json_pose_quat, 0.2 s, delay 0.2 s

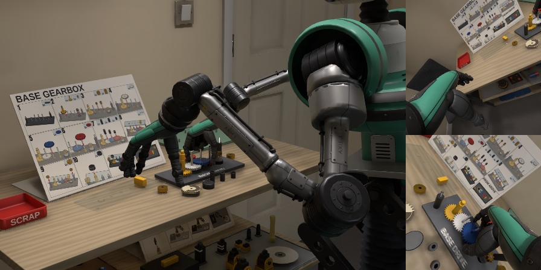R 538 9 44, 0 0 -100, 97 24 0, 41, tips 15 9 124, 15 85 126, 6 44 75, -10 40 62, -22 39 57. L 315 456 174, 0 0 -100, -100 0 0, 96, tips 15 12 123, 21 -106 124, 4 -106 125, -13 -107 122, -28 -104 102. Base. Camera -413 1284 580, 57 -77 -28, -80 -59 0
{"right": {"position": [0.538, 0.009, 0.044], "rotation": [0.001, -0.615, -0.789, 0.001], "gripper": 0.041, "thumb": [0.015, 0.009, 0.124], "index": [0.015, 0.085, 0.126], "middle": [0.006, 0.044, 0.075], "ring": [-0.010, 0.040, 0.062], "little": [-0.022, 0.039, 0.057]}, "left": {"position": [0.315, 0.456, 0.174], "rotation": [0.000, 0.707, -0.707, 0.000], "gripper": 0.096, "thumb": [0.015, 0.012, 0.123], "index": [0.021, -0.106, 0.124], "middle": [0.004, -0.106, 0.125], "ring": [-0.013, -0.107, 0.122], "little": [-0.028, -0.104, 0.102]}, "base": [0.000, 0.000, 0.000]}

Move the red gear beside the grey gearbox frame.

{"right": {"position": [0.543, 0.005, 0.093], "rotation": [0.001, -0.613, -0.790, 0.000], "gripper": 0.042, "thumb": [0.015, 0.008, 0.124], "index": [0.015, 0.086, 0.126], "ring": [-0.010, 0.040, 0.065], "little": [-0.021, 0.040, 0.058]}}
